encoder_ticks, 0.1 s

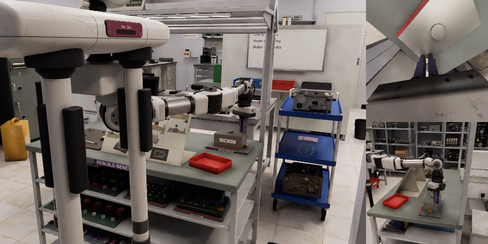R joints 44 91 -85 42 86 -94 -153, 878 -282 96, 0 -1 -100, 49 87 -1, 8. Torso joints 662. Base. Camera -589 -604 514, 89 39 -25, 41 -91 1
2552,3086,1083,2521,3029,974,302,8,662,0,0,2048

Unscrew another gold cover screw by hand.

2553,3082,1089,2523,3023,972,187,23,662,0,0,2048
